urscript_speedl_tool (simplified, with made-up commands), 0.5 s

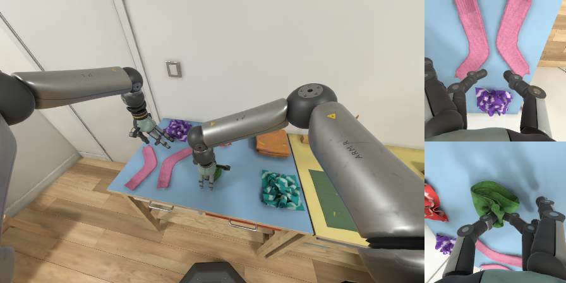R -12 577 400, 7 94 34, -17 35 -92, 1, tips 0 -4 144, 23 78 145, 0 15 145, -23 78 145. L -296 478 500, 0 100 0, -97 0 22, 29, tips 0 25 145, 23 -103 129, 0 -23 146, -23 -101 131. Base. Camera 1413, 0 69 73, 100 0 0

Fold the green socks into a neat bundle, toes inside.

right: speedl(in_tool([0.011, 0.019, 0.012, -0.22, 0.01, -0.01]), a=5)
right: rq_move(255)
right: set_thumb([0.000, 0.000, 0.000])
right: set_index([0.000, 0.000, 0.000])
right: set_middle([0.000, 0.000, 0.000])
right: set_ring([0.000, 0.000, 0.000])
left: speedl(in_tool([0.000, 0.000, 0.000, 0.00, 0.00, 0.00]), a=5)
left: rq_move(195)
left: set_thumb([0.000, 0.000, 0.000])
left: set_index([0.000, 0.000, 0.000])
left: set_middle([0.000, 0.000, 0.000])
left: set_ring([0.000, 0.000, 0.000])
set_base([0.000, 0.000, 0.000])
